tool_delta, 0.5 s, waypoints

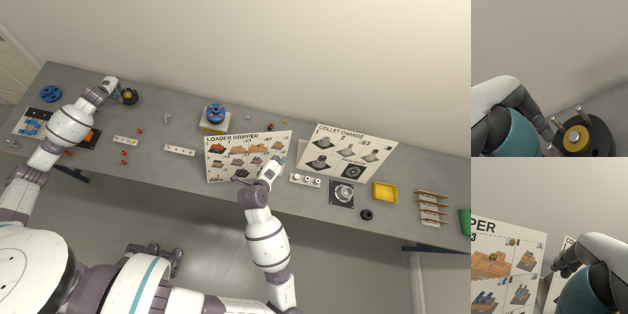R 253 923 291, 23 94 26, 63 -35 69, 119, tips 21 -14 152, 30 130 154, 6 130 155. L -528 1078 760, -5 98 21, 5 21 -98, 9, tips 22 -37 153, 23 -78 155, 9 -55 92. Base. Camera 1169, 10 93 35, 99 -11 0

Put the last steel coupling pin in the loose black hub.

R500500500t500500500i500500500m500500500 L499489450500500500501t500500500i500500500m500500500 B500500500
